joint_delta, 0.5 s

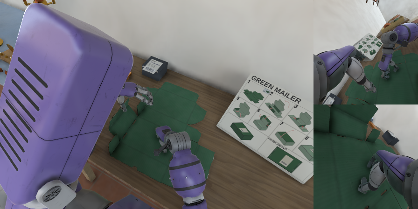R joints 57 32 -34 114 45 -75 -3, 488 -77 -1, 2 1 -100, 68 74 2, 25, tips 18 19 106, 16 75 108, 6 44 74, -10 40 66. L joints 71 42 -29 124 74 -63 -5, 487 47 196, 21 -38 -90, -45 78 -43, 96, tips 16 11 123, 21 -106 124, 4 -106 125, -13 -107 121. Torso joints 354. Base. Camera 88 -219 788, 58 26 -77, 48 -88 6

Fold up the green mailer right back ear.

R587525534493608414463501t498500500i500500500m500500500r500500500 L531413361530231340759500t499501500i500500500m500500500r500500500 B500500500
